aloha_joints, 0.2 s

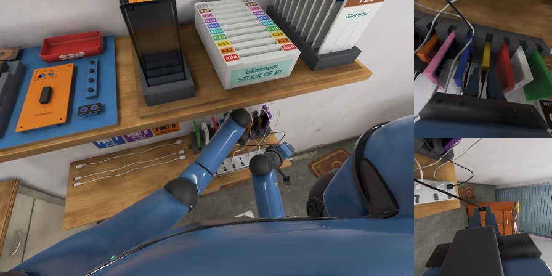R joints 9 -27 134 -51 -75 -24, 327 -423 195, 30 -81 -51, 9 -51 86, 15. L joints -52 37 61 -23 -80 52, 540 -232 143, 49 0 -87, 0 100 0, 20. Torso joints 819. Base. Camera 95 -19 839, 50 -14 -86, -27 -96 0
[-0.906, 0.652, 1.068, -0.403, -1.400, 0.913, 0.21, 0.149, -0.477, 2.335, -0.895, -1.308, -0.424, 0.16, 0.819, 0.000, 0.000, 0.000]

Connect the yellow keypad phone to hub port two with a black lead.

[-0.908, 0.651, 1.078, -0.401, -1.409, 0.911, 0.21, 0.149, -0.477, 2.334, -0.895, -1.307, -0.423, 0.00, 0.819, 0.000, 0.000, 0.000]
